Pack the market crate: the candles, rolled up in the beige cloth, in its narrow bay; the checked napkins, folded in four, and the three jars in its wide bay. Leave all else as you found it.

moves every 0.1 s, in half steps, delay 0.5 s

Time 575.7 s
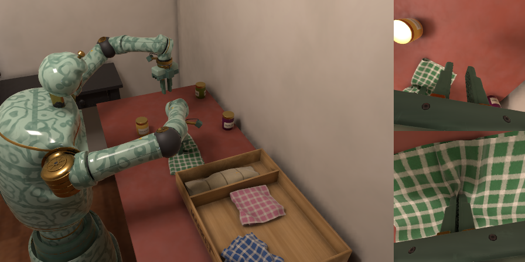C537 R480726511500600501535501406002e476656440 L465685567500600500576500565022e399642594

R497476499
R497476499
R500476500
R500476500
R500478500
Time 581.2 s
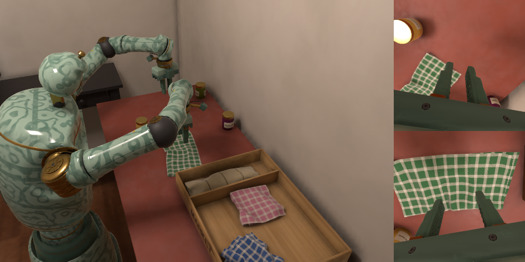C537 R484704508500600500536500407052e474643436 L465685567500600500576500565022e399642594

R475536508500510500500
R473536509500510500500
R473536509500512500500
R475536508502512499500
R475536505502510499500
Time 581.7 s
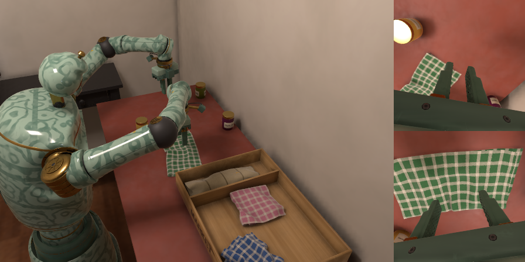C537 R482707509500600500533500406062e474644437 L465685567500600500576500565022e399642594

R483528503
R494518501500502500500
R498514501
R497514499
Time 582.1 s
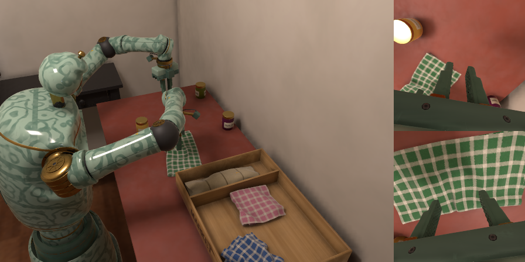C537 R476716511500600499524499403062e475650440 L465685568500600500576500565022e399642594

R499514498
R499514498
R500514500
R500514500
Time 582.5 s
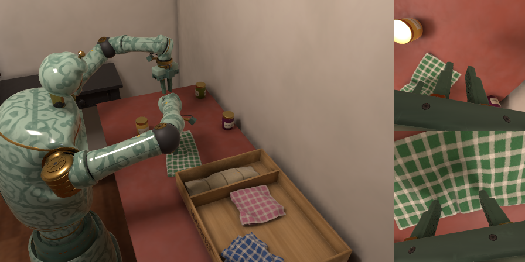C537 R474721511500600500521500402062e475652440 L465685567500600500576500565022e399642594

R500514500
R499512498
R499508498
hold
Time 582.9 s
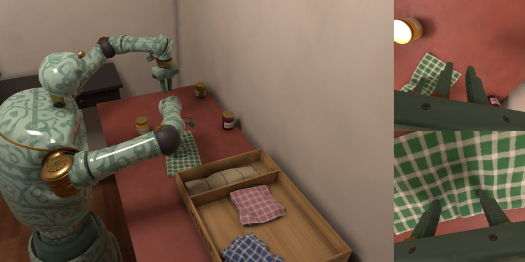C537 R474724511500600500521500402062e476654441 L465685567500600500576500565022e399642594

hold
R499508498498500501497
hold
hold
